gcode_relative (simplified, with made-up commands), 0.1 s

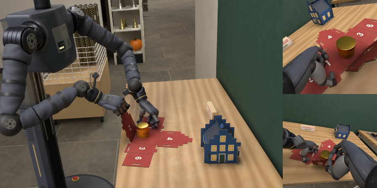R 416 -80 926, 22 43 -88, 97 -10 20, 0, tips 18 35 106, 20 49 106, 6 45 63, -10 43 56, -22 42 50. L 494 12 799, -8 -30 -95, -96 28 -1, 29, tips 16 -17 107, 16 -77 108, 6 -44 75, -10 -40 66, -21 -39 59. Base. Camera 894 -1263 1555, -29 87 -39, 96 28 -7

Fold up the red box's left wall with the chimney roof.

T1 G91 G1 X3.2 Y0.1 Z0.8 A0.0 B0.7 C0.0 S0.0
